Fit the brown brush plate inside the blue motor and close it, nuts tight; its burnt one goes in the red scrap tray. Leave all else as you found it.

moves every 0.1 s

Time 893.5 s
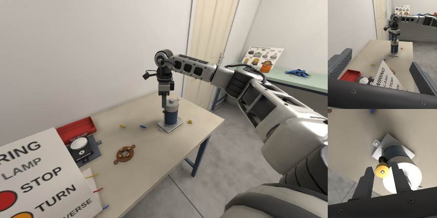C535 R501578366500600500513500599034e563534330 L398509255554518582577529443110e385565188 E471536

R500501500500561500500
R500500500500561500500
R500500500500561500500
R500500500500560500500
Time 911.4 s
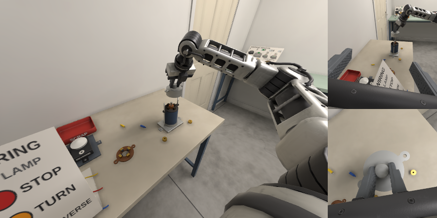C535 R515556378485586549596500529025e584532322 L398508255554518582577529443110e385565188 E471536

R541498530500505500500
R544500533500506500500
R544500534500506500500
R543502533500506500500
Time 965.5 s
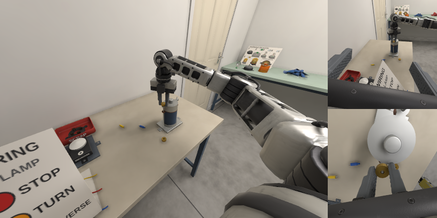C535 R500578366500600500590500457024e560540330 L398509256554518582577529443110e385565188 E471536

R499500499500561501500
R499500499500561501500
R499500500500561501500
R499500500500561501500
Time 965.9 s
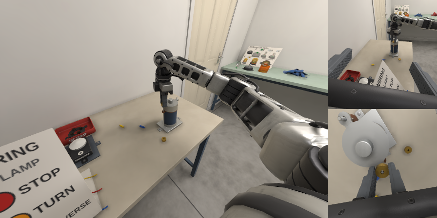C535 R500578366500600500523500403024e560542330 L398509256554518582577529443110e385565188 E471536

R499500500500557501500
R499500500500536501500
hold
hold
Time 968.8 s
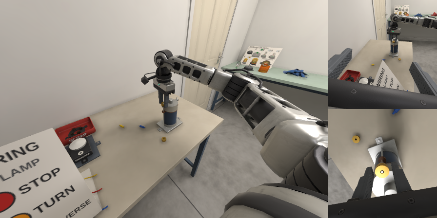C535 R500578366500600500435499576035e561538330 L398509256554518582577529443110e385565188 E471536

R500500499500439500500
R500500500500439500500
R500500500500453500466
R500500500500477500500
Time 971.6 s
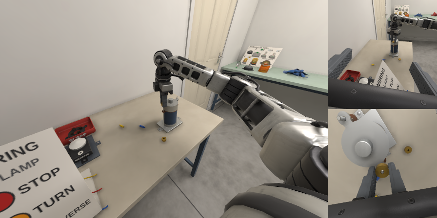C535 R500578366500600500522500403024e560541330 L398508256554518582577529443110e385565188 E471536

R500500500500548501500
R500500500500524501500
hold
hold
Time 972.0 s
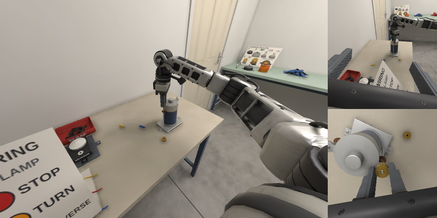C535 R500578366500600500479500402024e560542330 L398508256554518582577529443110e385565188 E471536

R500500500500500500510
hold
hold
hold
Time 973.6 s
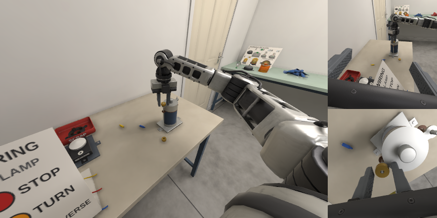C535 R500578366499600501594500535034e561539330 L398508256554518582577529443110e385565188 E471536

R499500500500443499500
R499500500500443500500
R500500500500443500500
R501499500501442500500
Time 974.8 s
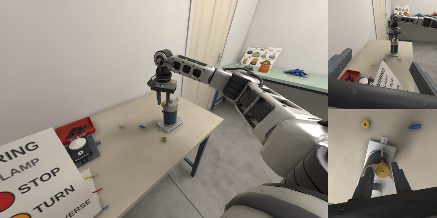C535 R500578366499600500403499524034e561537330 L398508256554518582577529443110e385565188 E471536

R500500500501442500500
R499500500501443500500
R500500500500447500500
R500500500500466500500
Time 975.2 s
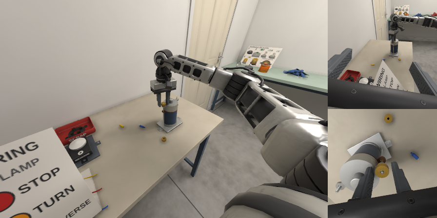C535 R500578366499600500414499449034e562537330 L398508256554518582577529443110e385565188 E471536

R500500500500487500500
hold
hold
R500500500500500500466
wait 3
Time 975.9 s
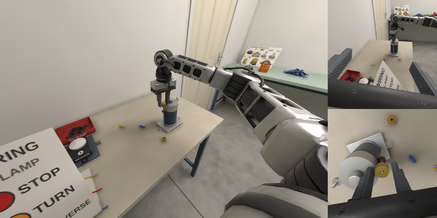C535 R500578366499600501417500444024e562537330 L398508256554518582577529443110e385565188 E471536

hold
hold
R500500500500504500500
R500500500500524500500
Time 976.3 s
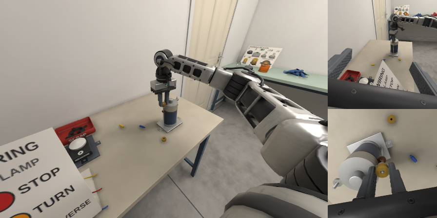C535 R500578366499600501414500449024e562537330 L398508256554518582577529443110e385565188 E471536

R500500500500545500500
R500500500499555500500
R499500500499557500500
R499500500500557501500
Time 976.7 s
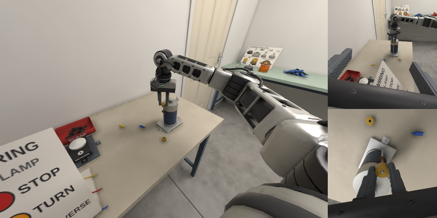C535 R500578366500600500404500527024e561537330 L398508256554518582577529443110e385565188 E471536

R499500500500557501500
R499500500500558501500
R499500500500558501500
R499500500500557501500
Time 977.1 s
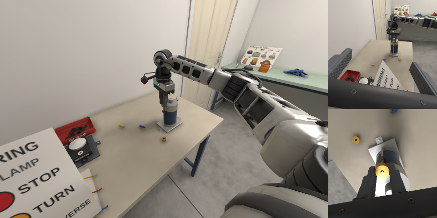C535 R500578366500600500456500590024e561538330 L398508256554518582577529443110e385565188 E471536

R499500500500557501500e501498500
R499500500500558501500
R499500500500558501500
R499500500500557501500
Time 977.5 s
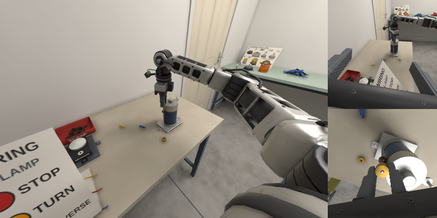C535 R500578366500600500539500592024e561538330 L398508256554518582577529443110e385565188 E471536

R499500500500557501500
R499500500500558501500
R499500500500558501500
R499500500500557501500
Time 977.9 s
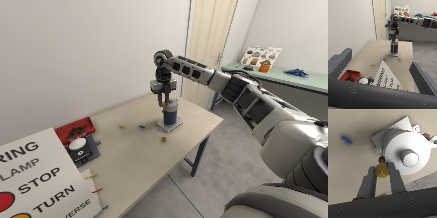C535 R500578366500600501595500532024e561539330 L398508256554518582577529443110e385565188 E471536

R500500500500557501500
R500500500500557501500
R500500500499558501500
R500500500499558501500
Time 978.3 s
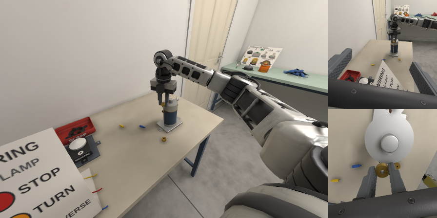C535 R500578366500600500587500450024e561540330 L398508256554518582577529443110e385565188 E471536

R500500500500557501500
R500500500500557501500
R500500500500558501500
R500500500500558501500
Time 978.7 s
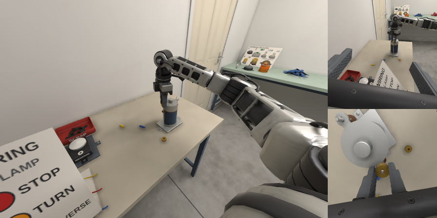C535 R500578366500600500520500402024e560541330 L398508256554518582577529443110e385565188 E471536

R500500500500554500500
R500500500500534500500
hold
R500500500500502500500
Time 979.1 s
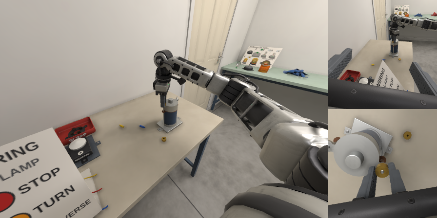C535 R500578366500600500480500402024e560542330 L398508256554518582577529443110e385565188 E471536

hold
hold
R500500500500500500515
hold
hold
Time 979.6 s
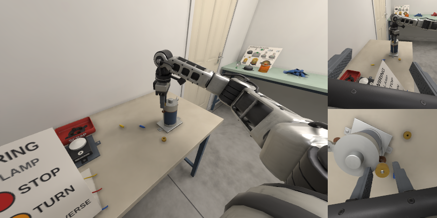C535 R500578366500600500480500402039e560542330 L398508256554518582577529443110e385565188 E471536

hold
R500498500
R500488499500499500500
R500479496500494500500e501486501
R500481484500477500500e510476500
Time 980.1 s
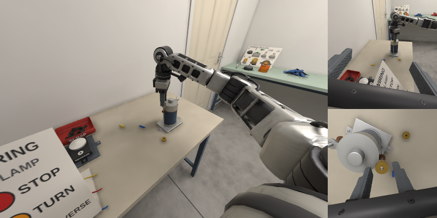C535 R500573365500600500483500401039e560540330 L398508256554518582577529443110e385565188 E471536

R501490471500459500500e516483498
R502498465500449500500e519489497
R501503466500446500500e516494497
R501510473499446500500e512499497
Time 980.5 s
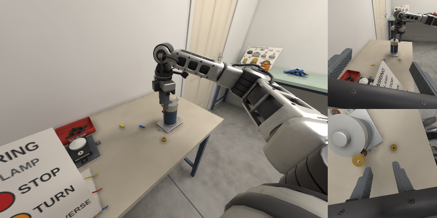C535 R500571352499600501550501413039e567534329 L398508256554518582577529443110e385565188 E471536

R501518479499446500500
R501526485500445500500
R500530490500445500500
R500534494500445499500
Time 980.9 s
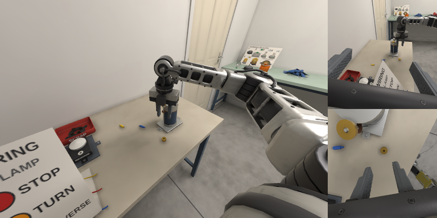C535 R501582345500600500597500476039e570538328 L398509256554518582577529443110e385565188 E471536

R500537496500445500500
R500539497500445500500
R500539497500446500500
R500540497500448500500
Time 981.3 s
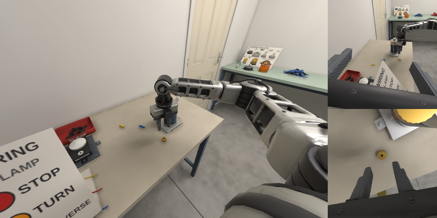C535 R501598343500600500584500554039e571544327 L398508256554518582577529443110e385565188 E471536

R500539498500454501500
R500533499500471501500
R500525500500488500500
R500514500
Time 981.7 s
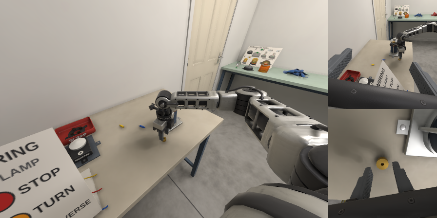C535 R501612343500600499552500585039e570549326 L398508256554518582577529443110e385565188 E471536

hold
hold
hold
R500504501
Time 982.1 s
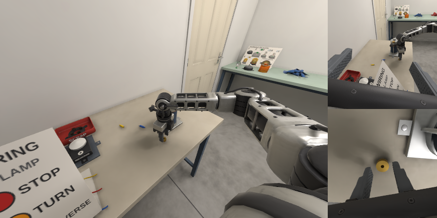C535 R501614343500600500552500585039e570550326 L398509256554518582577529443110e385565188 E471536

R500509501501500500500
R500512500
R500510500
R500506500
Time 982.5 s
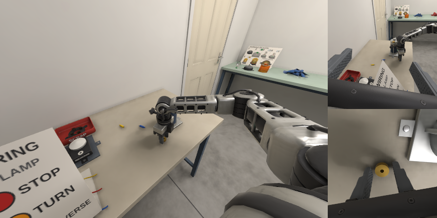C535 R501618343500600500552500585039e570551326 L398509256554518582577529443110e385565188 E471536

R500502500
hold
hold
R500500500500500500462
hold
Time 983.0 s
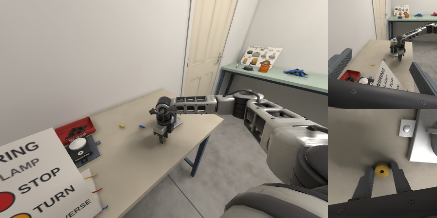C535 R501618343500600500552500585024e570552326 L398509256554518582577529443110e385565188 E471536

hold
hold
R501493500500499500500
R502482499500497500500
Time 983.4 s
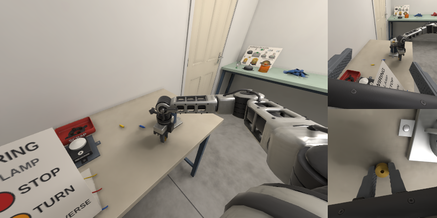C535 R501616343500600500551500586024e570551326 L398509256554518582577529443110e385565188 E471536

R508469498500488500500
R517459496500473500500
R524453494500463500500
R526452493499459500500
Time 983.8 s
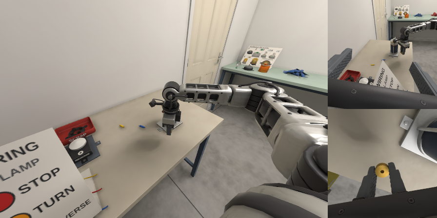C535 R509598341500600501512499599024e578544325 L398509256554518582577529443110e385565188 E471536

R526452493499459500500
R526452493500458499500
R525453498500456499500
R523455506499451499500
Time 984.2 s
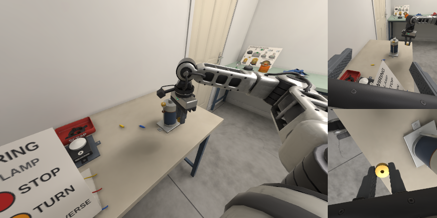C535 R519578339500600501450499587024e587536320 L398509256554518582577529443110e385565188 E471536

R517463520499448500500
R509474535500447500500
R502486546500449500500e483494510
R496495552501454499500e475494513
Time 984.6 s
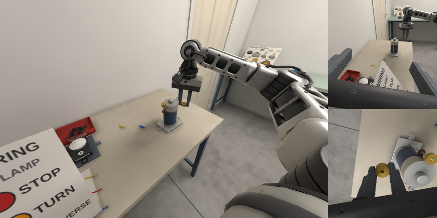C535 R523568355499600499404500529024e585533321 L398509256554518582577529443110e385565188 E471536

R493501554501457499500
R492502555501458500500
R492503551501461500500
R494505543502467500500
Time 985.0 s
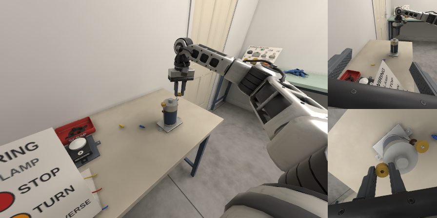C535 R520569377500600499404499471024e571531328 L398508256554518582577529443110e385565188 E471536

R496508530502478500500
R498511514501490500500
R499511504
hold
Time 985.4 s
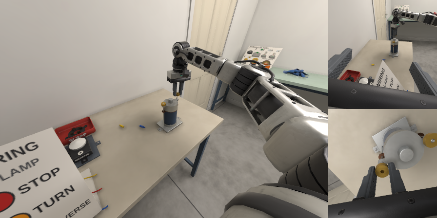C535 R519573382500600500409500458024e566532329 L398508256554518582577529443110e385565188 E471536

hold
hold
R500503500
R500506500
R500507500
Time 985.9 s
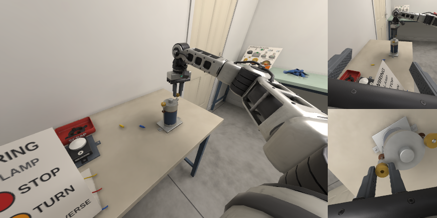C535 R519574382500600500409500458024e566533329 L398508256554518582577529443110e385565188 E471536

R500506500
R500504500
hold
hold
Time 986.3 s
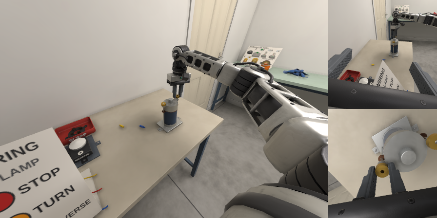C535 R519576382500600500409500458024e566533329 L398508256554518582577529443110e385565188 E471536

hold
R500503500500499500500
R500506500500503500500
R500505500500524500500
R500502500500546500500
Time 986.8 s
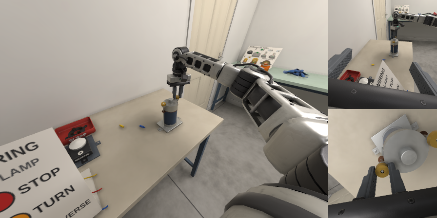C535 R519577382500600500404500471024e566534329 L398508256554518582577529443110e385565188 E471536

R500501500500557500500
R500501500500559500500
R500501500500559500500
R500501500500559500500
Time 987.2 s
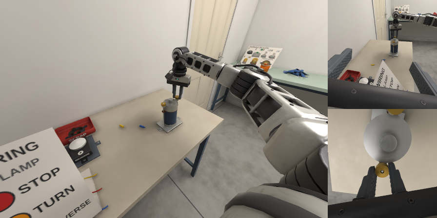C535 R519577382500600500415500553024e566535329 L398508256554518582577529443110e385565188 E471536

R500501500500559500500
R500501500500559500500
R500501500500559500500
R499501500499559500500
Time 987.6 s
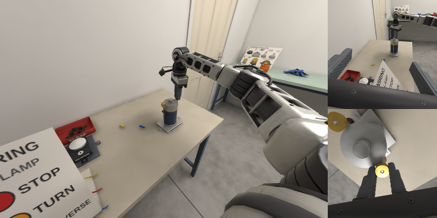C535 R519577382500600500486500599024e566535329 L398508256554518582577529443110e385565188 E471536

R499501500499559500500
R500501500500559500500
R500501500500559500500
R500501500500559500500e501497500
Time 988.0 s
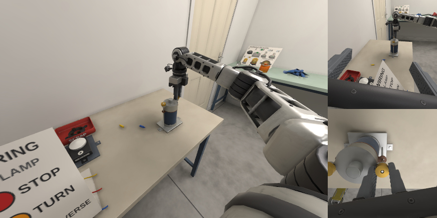C535 R519577382500600500566500575024e566536329 L398508256554518582577529443110e385565188 E471536

R500501500500559500500
R500501500500559500500
R500501500500559500500
R500501500500559500500
